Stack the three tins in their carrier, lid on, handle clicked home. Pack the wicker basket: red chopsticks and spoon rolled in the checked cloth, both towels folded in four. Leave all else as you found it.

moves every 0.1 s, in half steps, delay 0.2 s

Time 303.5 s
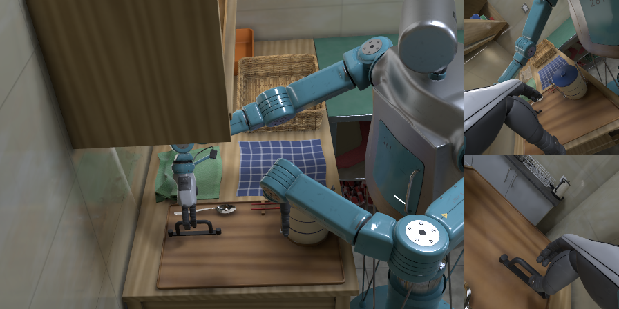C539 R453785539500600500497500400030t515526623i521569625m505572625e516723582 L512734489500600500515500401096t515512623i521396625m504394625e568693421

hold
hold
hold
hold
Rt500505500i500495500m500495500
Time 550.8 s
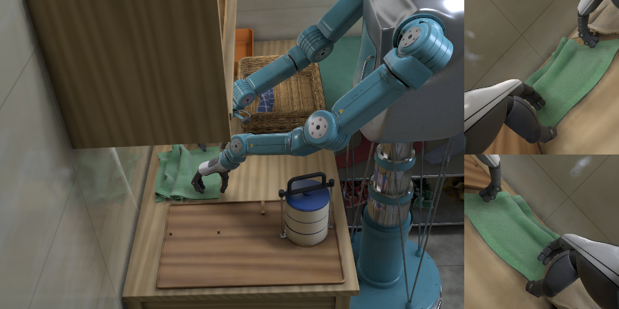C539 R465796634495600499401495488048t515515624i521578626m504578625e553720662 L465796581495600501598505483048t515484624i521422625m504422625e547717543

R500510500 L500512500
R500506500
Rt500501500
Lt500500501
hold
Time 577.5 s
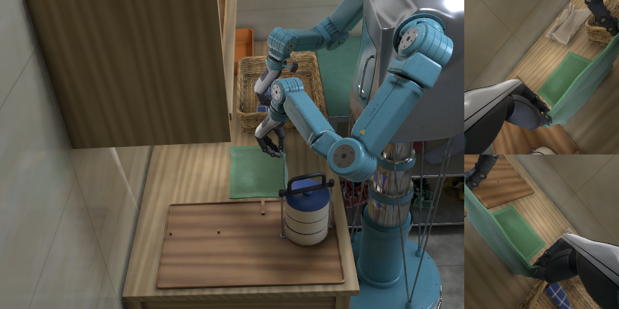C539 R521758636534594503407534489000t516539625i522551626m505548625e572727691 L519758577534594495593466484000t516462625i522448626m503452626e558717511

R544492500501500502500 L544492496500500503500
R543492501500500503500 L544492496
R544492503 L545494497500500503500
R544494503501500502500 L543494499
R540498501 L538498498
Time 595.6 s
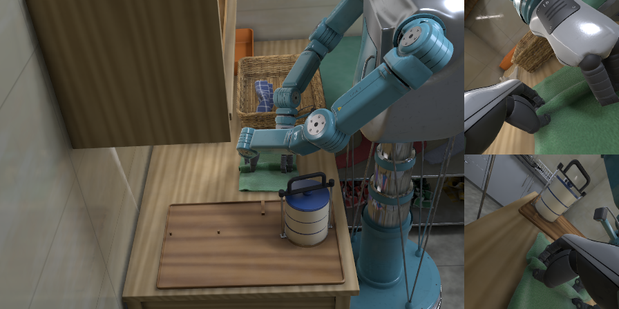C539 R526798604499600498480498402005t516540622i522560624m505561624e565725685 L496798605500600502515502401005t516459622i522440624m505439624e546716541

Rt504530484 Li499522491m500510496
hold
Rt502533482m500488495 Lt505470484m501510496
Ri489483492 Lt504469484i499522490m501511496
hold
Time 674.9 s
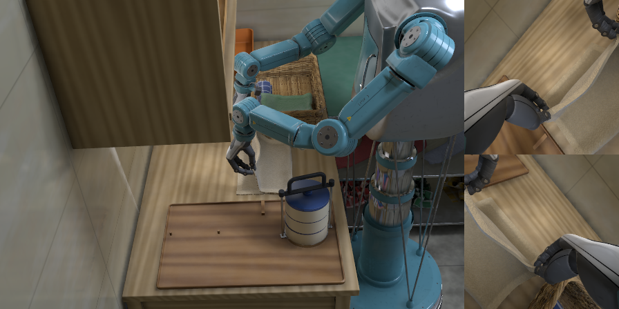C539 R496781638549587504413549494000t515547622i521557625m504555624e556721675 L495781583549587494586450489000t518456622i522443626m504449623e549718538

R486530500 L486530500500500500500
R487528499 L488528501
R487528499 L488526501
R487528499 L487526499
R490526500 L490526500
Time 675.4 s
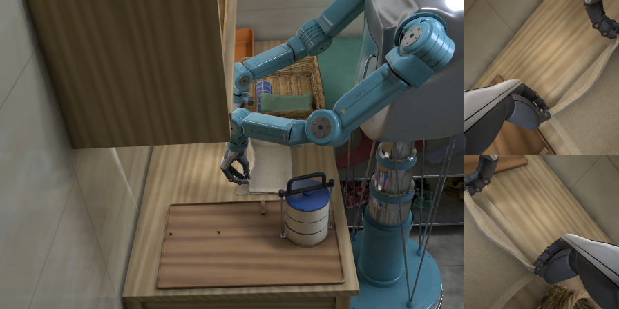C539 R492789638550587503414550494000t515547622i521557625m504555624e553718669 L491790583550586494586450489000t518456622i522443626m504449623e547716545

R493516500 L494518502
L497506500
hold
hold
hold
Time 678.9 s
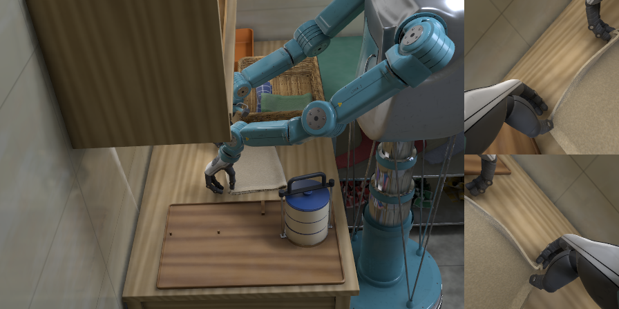C539 R475796639522598502403522493029t515527624i521571625m504570625e551717666 L474797583522597497597477487025t515473624i521434625m504433625e546714551

R483494500499500513500t500497500 L483494500502500513500t500503500i500497500m500497500
R487488499500500510500t500497500i499501500m501504500 L487486499501500512500
R493480500499500508500i499500500 L493478497500500507500t500504500i500497500m500496500
R501472502499500506500i499499500m501502501 L502472499500500507500e506508464
R504468502499500506500i499497500m501500501e513508532 L503470500502500506500e508508463
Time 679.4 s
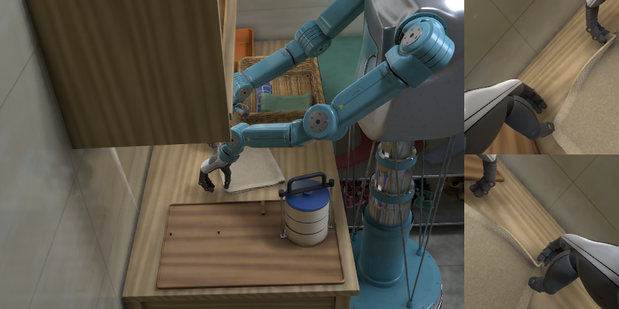C539 R471794639511599501401511492038t515523624i521576625m504576625e553719668 L470794584511599498598488487032t515477624i521430625m504429625e547716548

R503468500500500507500 L504470499502500506500
R504470499499500506500i499496499m501499500 L503468500501500504500
R503472500499500506500i499496499 L503470500501500504500
R500480500i499496499m500499500 L502482499
Ri499496500m500500501
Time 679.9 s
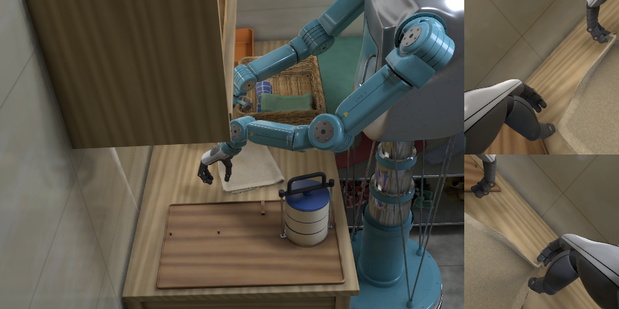C539 R472786639506600500400506492036t515522624i521574625m504573625e556721675 L470786584506600499599494487036t514479624i521428625m504428625e549718539

R500500500
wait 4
Ri500498500
Rm501502501
hold
hold
hold
Ri499498499
Li500499500
Rm500502500 L502510506499496498500
L505522511498490494500
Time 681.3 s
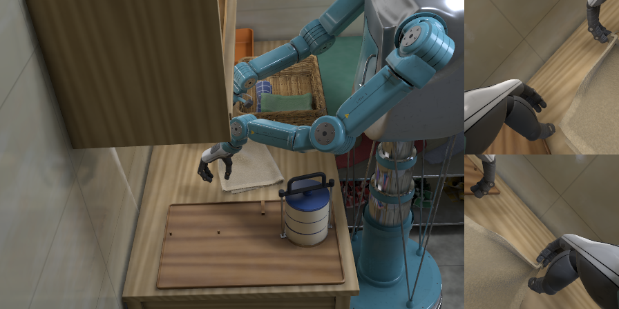C539 R472785639505600500400505492035t515522624i521572625m504572626e556721675 L470785583506600499599494487036t514479624i521428625m504428625e549718539

R500500500 L509528516500486490500t501500500
L508530514500486490500
L508530514500486490500
L508530514499486491500
L507526510498490494500
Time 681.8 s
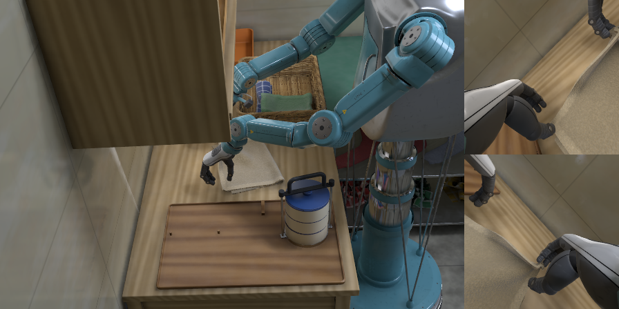C539 R472785639505600500400505492035t515522624i521572625m504572625e556721675 L472791587512599500599488497036t515479624i521427625m504428625e548717548

L502520503
L500516500
Rt500501500m500500501 L500516500
Rt501504500i500498500m500499500 L500510500
R497500500t500501500i500499500 Lt500498500i500502500m500502500
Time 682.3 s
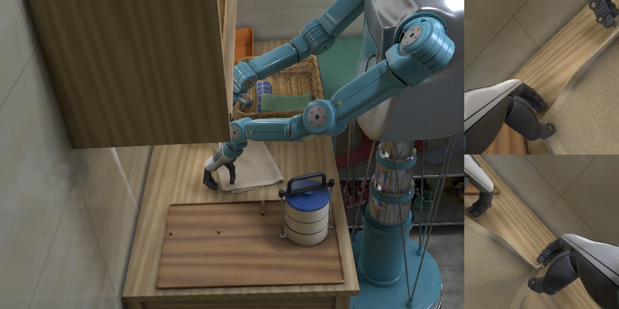C539 R472785639505600500400505492035t515522624i521572625m504572625e556721675 L473797588516599500599484503036t515479624i521427625m504428625e547715555

R494500499t500502500m500499500 L502504499500500497500t500496500
R494500499t501507498i500496499m500497499 Lt500491498i500505499m500503499e492492499
R496500501t500503500i500497500m500496500 L504504499499500496500t501486497i500509498m500505498
R494500499t500502500i500499500m500499500 L506504498501500494500t501485496i500510498m500506498
R494500499t500497501i500501501m500500501 L504502499501500494500t501487497i500508498m500505499
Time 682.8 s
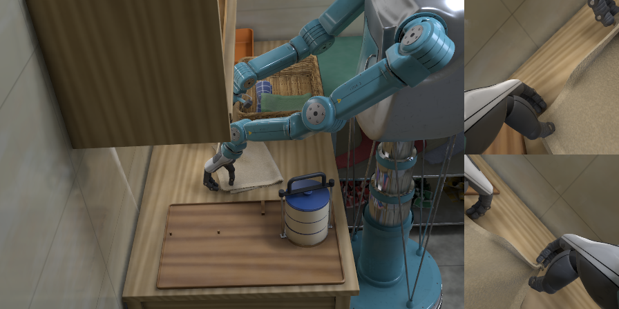C539 R471785639505600500400505492027t515527624i521569625m504569625e556721674 L473798588517599500599483503028t515473624i521431625m504430625e546713556

R496500501t500503500i500497500m500495500 L502500499501500494500t501491498i500506499m500504500
R496500501i500496500 L500500500500500493500t500493498i500505499m500504500
R496500501t500504500i500495500m500494500 L501500502500500493500i500505499m500504499
R496500501t500503500i500496500 Lt500493498i500506499m500504499e490486507
R497500500i500499500m500499500 L502500499m500504500
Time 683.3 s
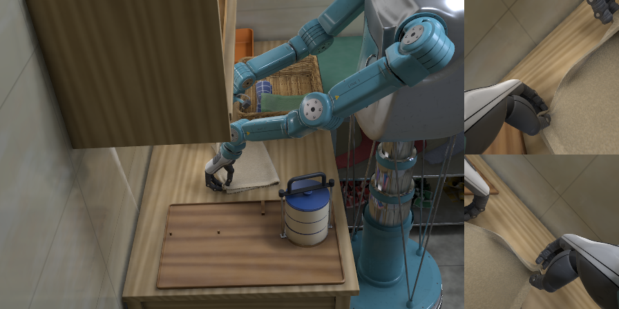C539 R470785639505600500400505492020t515530624i521565625m504564625e555720673 L474798588523597501597477503006t516460621i521441623m504437624e544711559

R496500498t500507498i499495499m500497499 L500498497499500498500
R494500499t500502500i500497500m500496500 L502498499t500492498i499507498m500504499
Rt500503500i500496500 L503500500
R496500498i500497500m500496500 L504500499t500491497i499508498
R496500498t500502501i500496501 Lt501491497m501504499e497500485
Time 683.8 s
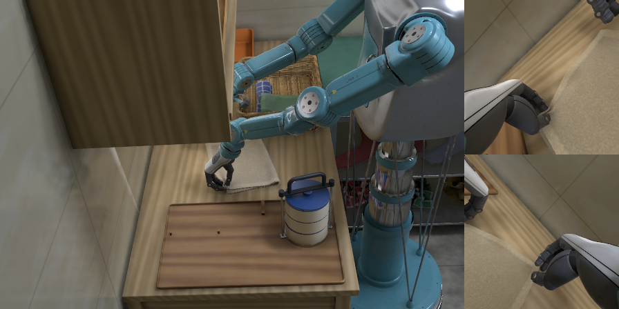C539 R469785639505600500400505492010t516534624i521560625m504559625e554719673 L475798588524597500597476503003t516459621i521441624m504441624e543710558

R494500499t500499500i499500500m500499499 L502500499i500509497
R496500501t500505499i500496499m500497499 L502498499501500502500t501490497
R496500501t500503500i500495499m500496500 L504498499501500504500i500509497m500504499
Rt500503500i500496500
Rt499502501i500497501m500496501 Lt501490496i500510497
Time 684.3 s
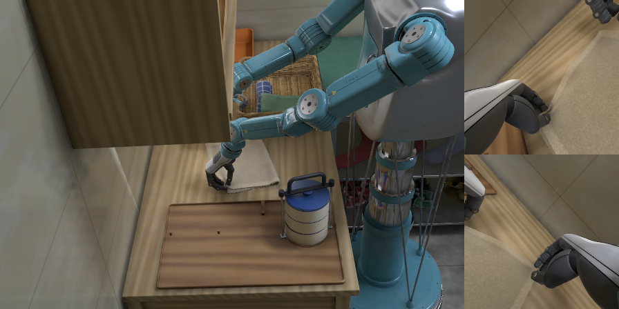C539 R467785639505600500400505492003t516537624i521556625m504555625e553718672 L475797588523597501597477503003t516459622i521441624m505442624e543711553

Rt499504500i500497500 Lt501489496
hold
Rt501505499i500495499m500498499 Li499510496m500505498
Rt501511496i499491497m501496498
Rt502515494i499489495m501495497 Li499511496
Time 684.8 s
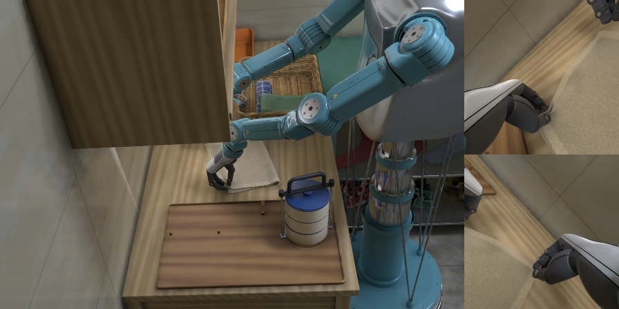C539 R467785639505600500400505492000t515541624i521552626m504551626e553718672 L476797588522597501597478503002t517459622i522442625m504442624e543711553

Rt501506498i500495498m500499499
Rt501503499i500497499
Rt501502499i500498499
Rm500499500
hold
Rt500502499
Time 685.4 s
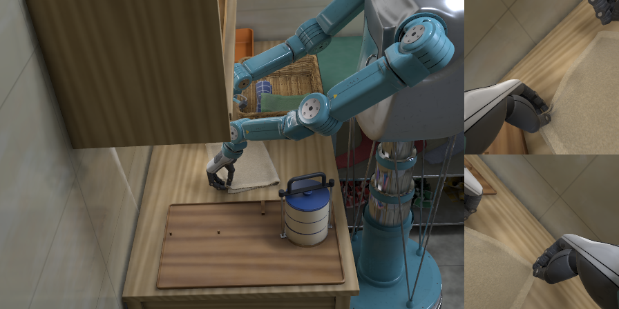C539 R467785639505600500400505492000t515542624i522551626m504550625e553718672 L476797588522597501597478503002t516459622i521442625m504443624e543711553

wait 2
R500498500
Re499506506 L500498500e498506487
R500498500e500518510 Le496516474
Re500528514 Le493528466
Rt501503499e499534516 Lt500488495e492532461
Re497538517 Le492534464
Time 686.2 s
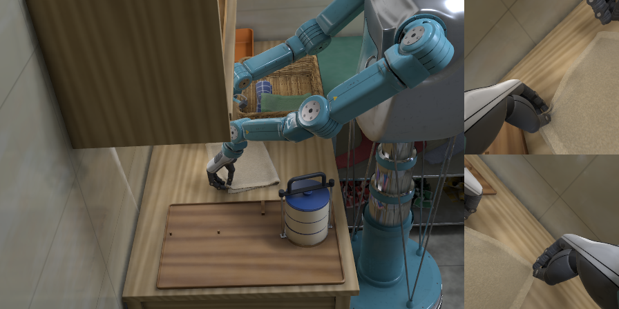C539 R467785639505600500400505492000t515541624i522551625m504549625e553722673 L476797588522597501597478503002t516459622i521442625m504443624e543715548

Re498536514 L500500500e492532469
R500500500e497532512 Le493528476
Re497524510 Le494522482
R500502500 L500502500
hold
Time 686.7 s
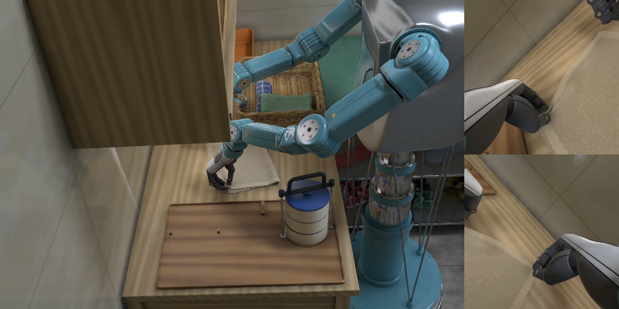C539 R467785639505600500400505492000t515541624i522551625m504549625e552730677 L476797588522598500597478503002t516459622i521442625m504443624e541723541

hold
hold
R494504499
R490508500500498500500t500499500i500501500m500503500
R487510499t500490501i500511501m500513501
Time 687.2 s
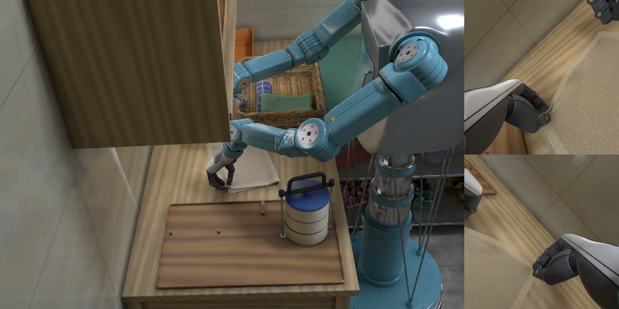C539 R467785639505600500400505492000t515541624i522551625m504549625e552730677 L476797588522597501597478503002t516459622i521442625m504443624e541723541

R487510499500498497500t500481501i501520501m500517501
R489510498500496497500t500481501i499520500m500520500
R489510498
R488510501500498500500
R488510501500498500500
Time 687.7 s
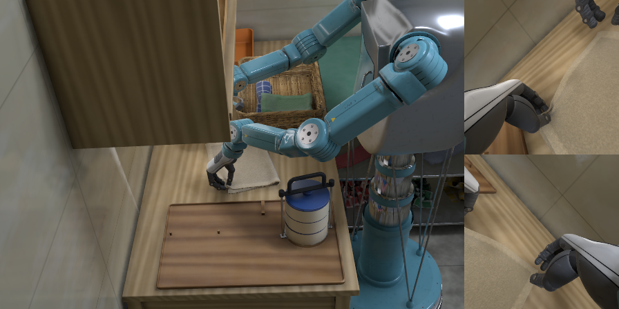C539 R464787638507600501401507490031t515524625i522570626m504569625e549728674 L476797588522597501597478503002t516459622i521442625m504443624e541723541

R489510498499496498500
R488508497
R487508499502498499500
R488510501502498499500
R487510499
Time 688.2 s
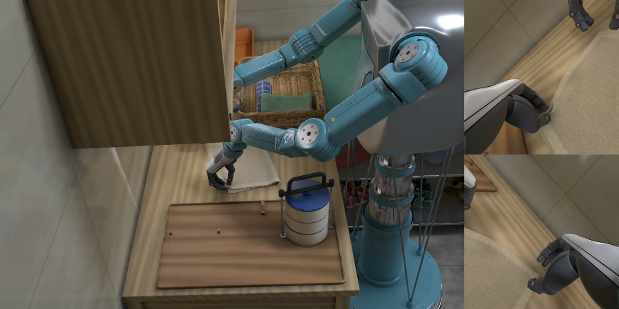C539 R461790638508600501401508488038t515520625i521573626m504573625e546726670 L476797588522597501597478503002t516459622i521442625m504443624e541723541

R490510500500498500500
R493504497500498500500
R497502500
hold
hold
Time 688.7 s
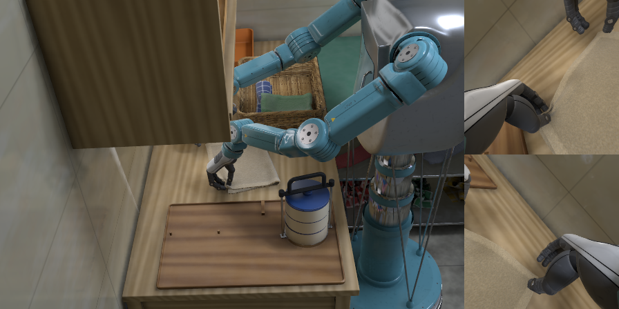C539 R459792638508600501401508486038t515520625i521573626m504573625e544723667 L476797588522597501597478503002t516459622i521442625m504443624e541723541

hold
R501508502501500494500t501501500i500499500
R504516502501500492500
R503518500501500492500e486486480
R503516500501500492500e486486480
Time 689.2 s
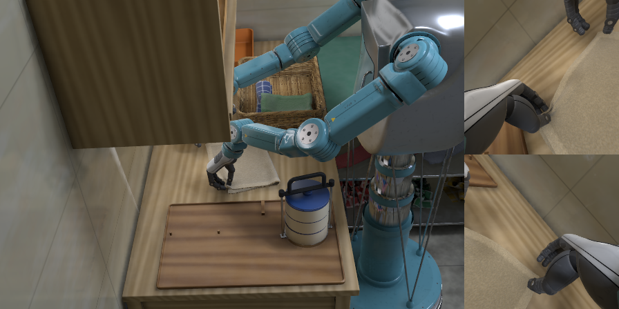C539 R459793638511599502402511486037t515521625i521573625m504573625e542722665 L476797588522597501597478503002t516459622i521442625m504443624e541723541

R503514500
R500512500500500497500
R501512502
R500510500
hold
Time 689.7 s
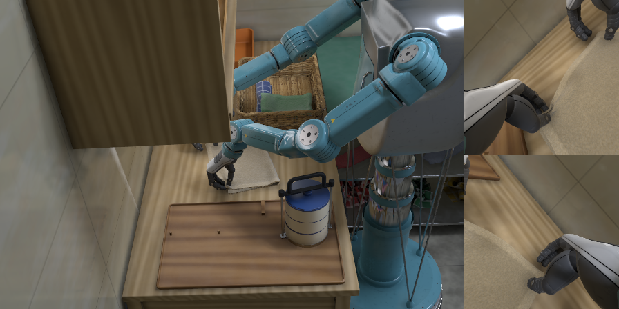C539 R460797639516599502402516486037t515521625i521573625m504573625e540718660 L476797588522597501597478503002t516459622i521442625m504443624e540723540

Rt500502500i500499500m500498500
R503504500500500497500t500506499i500498500m500499500
Rt500511498i500494499m500497500
R506506501499500496500t501516496i500490498m500496499
R506504501501500494500i500491498m500495499
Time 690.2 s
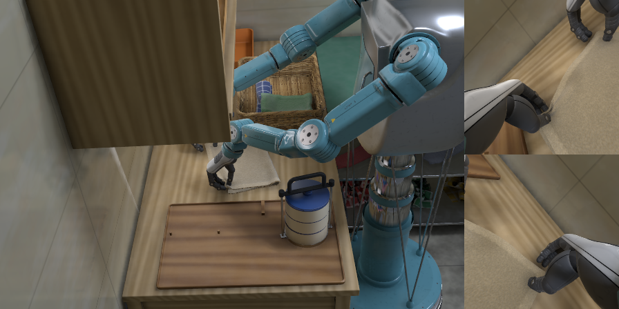C539 R459798638516599502402516486030t515526624i521570625m504572625e539717659 L476797588522597501597478503002t516459622i521442625m504443624e540723540

R504502502501500494500t501513496i500491498m500495499
R503500500m500496500e489476481
R502498499500500497500t500507498i500495499m500496499e492484486
Ri500496499
R501500502t500506499i500495499m500497500e504510512
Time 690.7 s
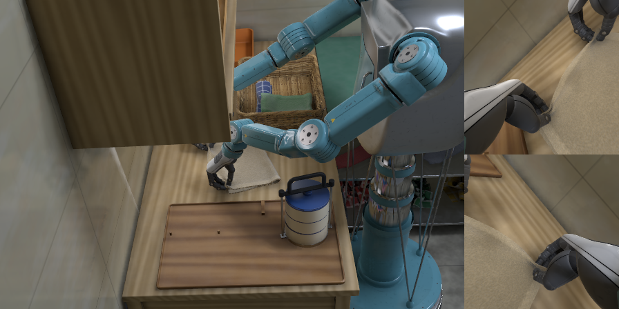C539 R461798639520598503403520486006t517540620i521559623m504564624e537712655 L476797588522597501597478503002t516459622i521442625m504443624e541723540

R501500502m500497500e507520524
R504500502t500507498i499494498e507520524
R504500499t500508498i499493498m500497500
hold
R503500500i500492498m500497500
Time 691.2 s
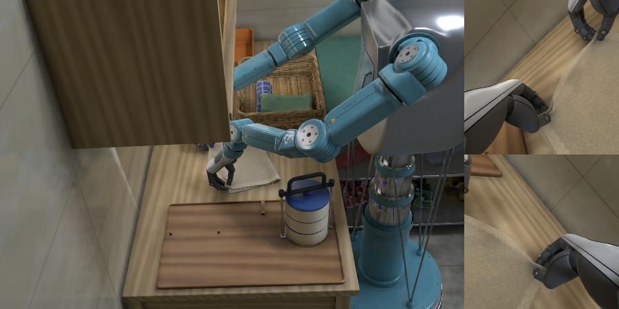C539 R461798639520598503403520486003t516542621i520559624m504561624e538716659 L476797588522597501597478503002t516459622i521442625m504443624e540723540

R504500502t501509497i500491497m500496499
R504500502
R503500500500500503500i500490497
R503498500499500506500
R503500500
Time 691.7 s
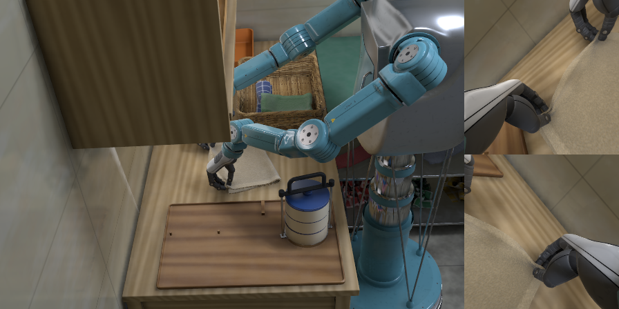C539 R462797639519598503403519486002t517542622i521559624m504559624e540718662 L476797588522597501597478503002t516459622i521442625m504443624e540723540

Rt500510496m501496499
hold
Rt500511496
Ri499490497
hold
hold
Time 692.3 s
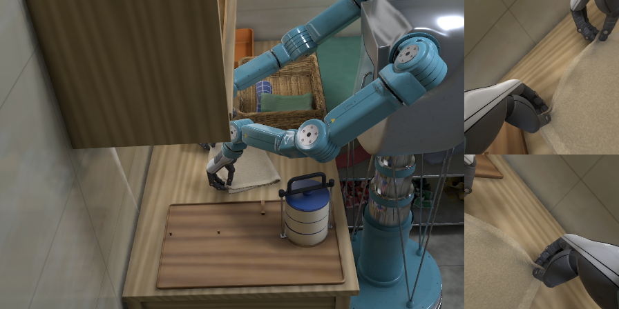C539 R462797639518598503403518486002t517541622i521558625m505559624e541720665 L476797588522597501597478503002t516459622i521442625m504443624e540723540

Ri499489496m500496498 L500500500
hold
Rt500512495
hold
Rt500512496
R500498500 L500500500
R500488500e504492495 L500488500e512502506
R500472500e507474485 L498472501e524498517
R500456500t500512495m500496499e507462483 L501458502e530488525
R503452500e508458484 L502452499e529482523
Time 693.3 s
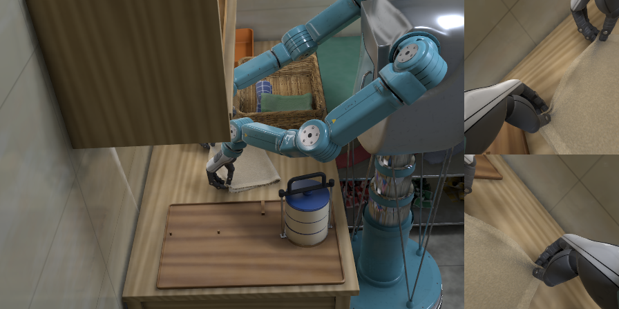C539 R462794639518598502403518486002t517542623i521558625m504559624e541718663 L475794588522597501597478503002t516459622i521442625m504443624e543723542

R501456502m500495498e504454482 L502456499e527478525
R500468500e497442472 L500468500e524474530
Re494454475 Le520486528
hold
R500502500 L500502500
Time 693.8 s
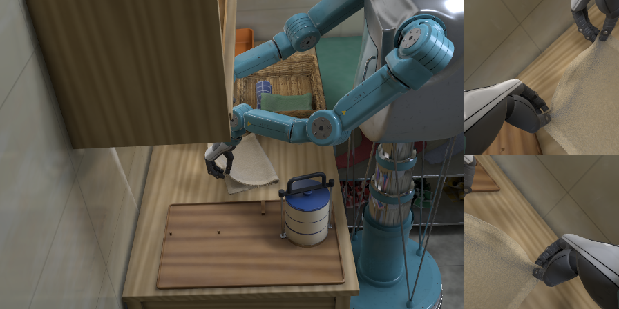C539 R462785639518598502403518486001t517542623i521558625m504558624e542705658 L476785588522597501597478503002t516459622i521442625m504443624e549718549

hold
hold
hold
hold
hold
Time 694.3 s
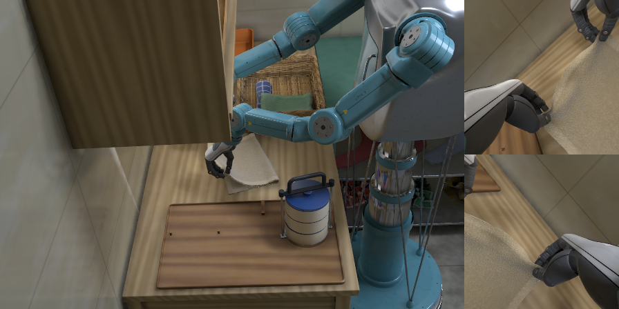C539 R462785639518598503403518486001t517542623i521558625m504558624e542706658 L476785588522597501597478503002t516459622i521442625m504443624e549718549

R511480502501500494500 L511480502500500497500
R525460504501498492500 L525462504499502496500
R532454507503498490500 L532454504501502494500
R532454507502500489500 L532452504500502493500
R531454505502500489500 L531454502500500493500
R533454506500498490500 L531456505500500493500
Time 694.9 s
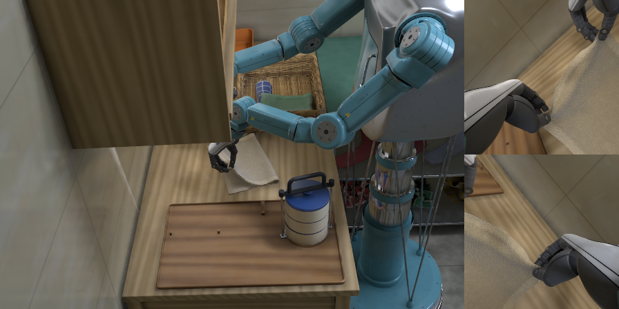C539 R467777640523597504404523485001t517541623i521558625m504558624e547713665 L481777589525597501597475502002t516459622i521442625m504443624e552721545

R542456507501500492500 L539458506500500493500
R549460507500500493500 L548460505500502493500
R555462508501500494500e525518539 L552460504
R555460505501500494500e517508552 L552460504499500496500e506502474
R555462505501502494500e514502551 L552462504500500493500e493492463
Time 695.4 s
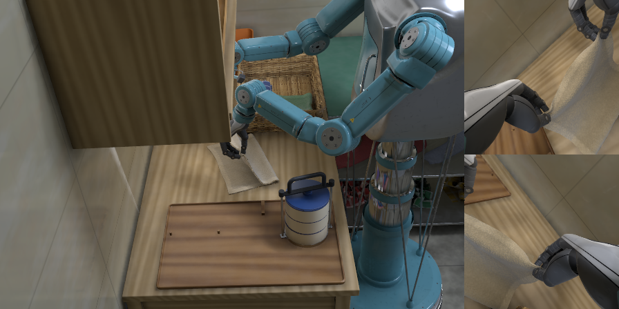C539 R479766642530595505406530485001t517541623i521558625m504558624e554719673 L492766590530595500595470501002t516459622i521442625m504443624e555723541

R558464505500502493500e518506539 L552464504e488486459
R562472500 L555472498499502496500e495490459
R570482494500502497500 L559482492500504497500e509500464
R573486492 L559486490
R573486492499504498500 L559486490499504498500
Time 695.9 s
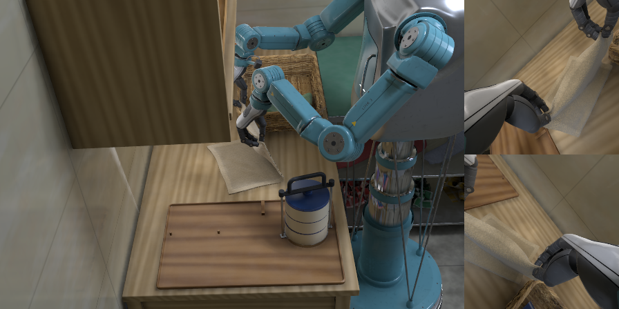C539 R495757642533594505407534487001t517541623i521558625m504558624e561723683 L506757590533594500594467500002t516459622i521442625m504443624e555722531

R571488493499504498500 L559488490499504498500
R574488494 L559488490
R579492487500504500500 L560494484500504500500
R585498481500506500500 L562498480500506500500
R590500478500506500500 L563500475501506502500
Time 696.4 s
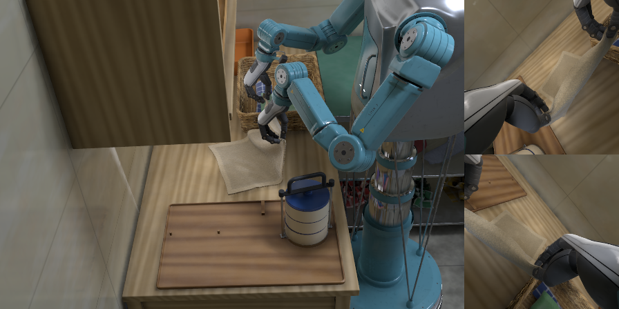C539 R515753640533594504406533489001t516541623i521557625m504558624e572729686 L522754587533594499594467498002t516459622i521442625m504443624e562725525

R588500479501506502500t501513495 L561500476500506503500
R578502481 L556502482
R568502486500504500500 L550502487500504500500
R565502488500504500500 L548502488500504500500
R561502489500502503500 L543502489501504502500
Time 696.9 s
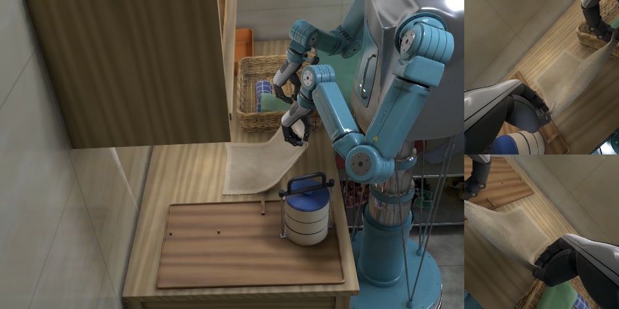C539 R537753635532595502405532494001t516541623i521557625m504558624e585733687 L538754582531595498595469493002t517459622i521442625m504443624e572727517

R539502492 L529502492
hold
R500502500500502497500 L500500500499500498500
L498500501
hold
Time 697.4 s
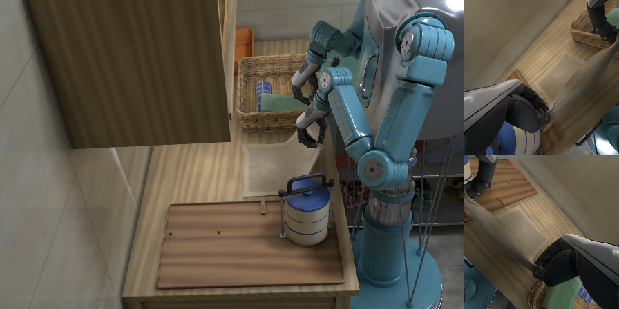C539 R547754633530595502405530496001t516541623i521558625m504558624e591735687 L545754580530595498595470491002t517459622i521442625m504443624e576728514

hold
R497500500 L498500501
R486508500 L487508502
R477514502499498498500 L476514500499500498500
R471518501500500497500 L470518499
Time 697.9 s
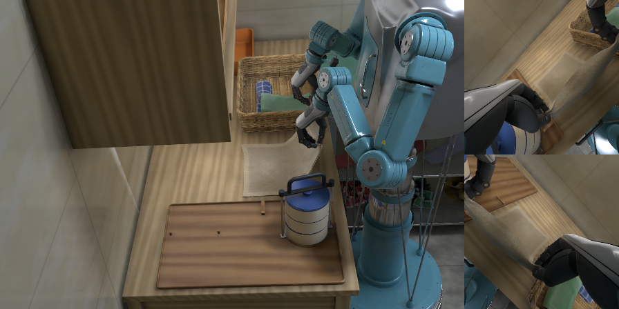C539 R546754633531595501405531496001t516541623i521557625m504558624e591735687 L545754580531595497595469491002t517459622i521442625m504443624e575728515

R468516501500500497500 L468518501500500497500e484492499
R461516501500500497500 L461516501
R454514504500500497500 L454514501500500497500
R448514503499500496500 L448514503499500496500
R448514503499500496500 L448514503499500496500
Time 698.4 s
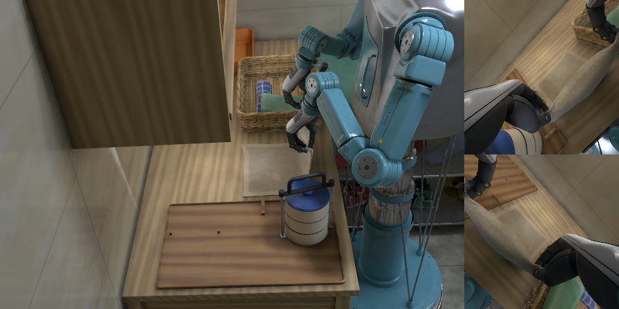C539 R538758633534594502406534496001t516541623i521557625m504558624e586734685 L536759580533594497594467491002t517459622i521442625m504443624e571726515

R448518503499500496500 L447518501499500496500
R448522503500500497500 L448522500499500496500
R447524501500500497500 L447524501499500496500
R448526503500500497500 L447524501500500497500
R448532503500500497500 L448530500500500497500
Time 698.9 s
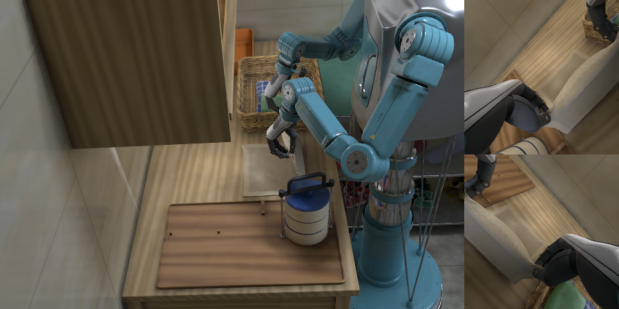C539 R524763634538593502408538496001t516541623i521557625m504558624e577732682 L522764580538593496592462491002t517460622i521442625m504443624e564725520

R450538502500500497500 L450538502
R450540502 L450542502502500499500
R452540502 L452542502
R458542503500500500500 L458542500500500500500
R466546500 L466546500
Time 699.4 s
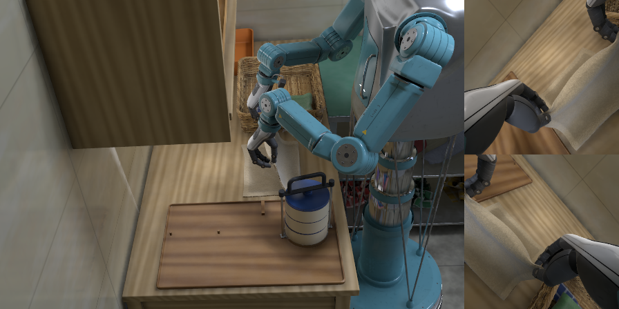C539 R510773635541591502409541496001t516541623i521557625m504558624e570729678 L509773581540592496591460491002t517460622i521442625m504443624e559723526

R468548501 L468548501
R471548501 L471548501
R476542500 L474542501
R481538501 L480536500
R483534500 L483534500
